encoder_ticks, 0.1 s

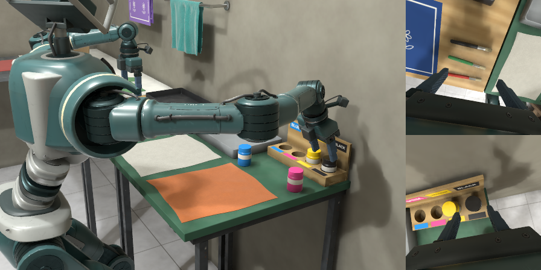R joints 94 41 -97 71 -97 64 -146, 654 -281 892, 42 4 -91, -2 -100 -6, 60. L joints 132 82 -119 116 100 -99 33, 358 388 960, 0 0 -100, 0 -100 0, 110. Torso joints 310. Base. Camera -236 -1079 1387, 49 79 -36, 85 -52 0
3113,2519,943,2855,948,2772,389,60,3551,2986,696,3371,3190,918,2427,110,310,0,0,2048

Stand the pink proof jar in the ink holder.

3144,2595,937,3006,916,2802,466,60,3551,2986,696,3371,3190,918,2428,110,309,0,0,2048
